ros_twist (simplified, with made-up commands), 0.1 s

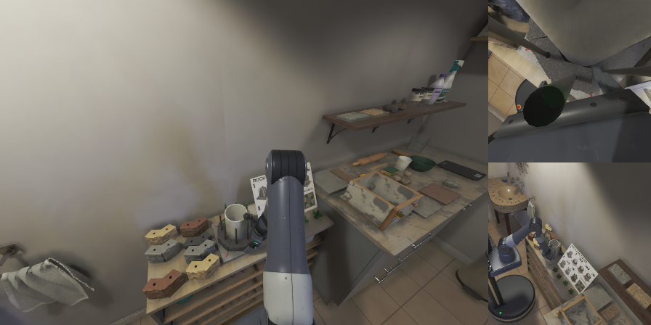R 447 -94 56, 26 33 -91, 80 -60 1, 89. Base. Camera 23 117 829, 77 -34 -54, -40 -92 0

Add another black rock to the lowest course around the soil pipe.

twist: {linear: {x: 0.000, y: 0.000, z: 0.000}, angular: {x: 0.00, y: 0.00, z: 0.00}}
gripper: {position: 0.092}
cmd_vel: {linear: {x: 0.000, y: 0.000}, angular: {z: 0.00}}
